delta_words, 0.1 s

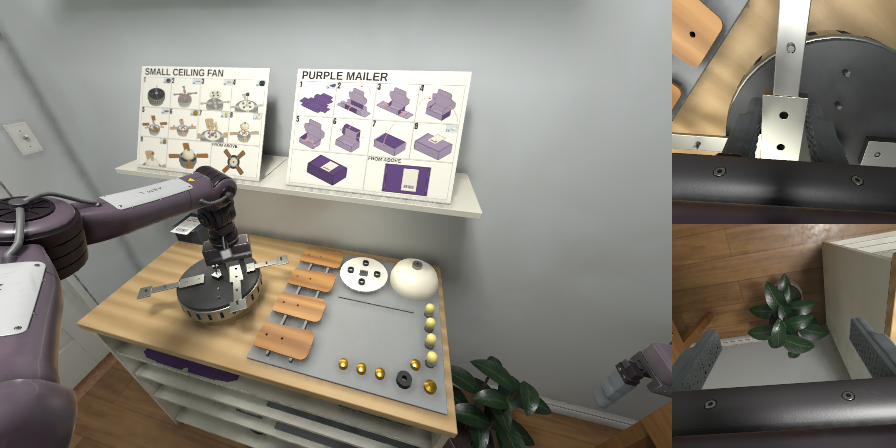R 460 438 155, 0 100 0, -95 0 32, 110. L -281 531 518, 0 100 0, -94 0 -33, 35. Base. Head 19 34. Camera 1492, 0 57 83, 100 0 0

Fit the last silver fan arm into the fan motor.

R right 0 tipaway 0 L left 15 near 16 close 35 B500500500
